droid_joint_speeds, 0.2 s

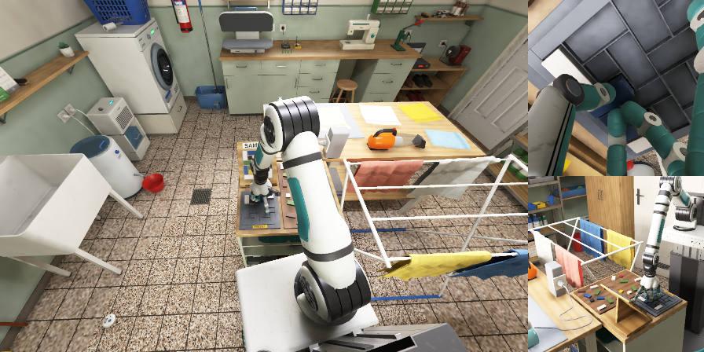R joints -6 44 110 0 26 -72, 543 55 40, 0 0 -100, 21 98 0, 11, tips 0 -14 145, 89 -29 145, 6 12 145, -7 12 145, -91 -30 145. Torso joints 804. Base. Camera 17 169 885, 61 -15 -78, -24 -97 0

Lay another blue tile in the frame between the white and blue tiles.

[0.00, 0.02, -0.01, 0.00, -0.02, 0.00, 1.00, 0.000, 0.000, 0.000, 0.000, 0.000, 0.000, 0.000, 0.000, 0.000, 0.000, 0.000, 0.000, 0.000, 0.000, 0.000, 0.000, 0.000, 0.000, 0.00]
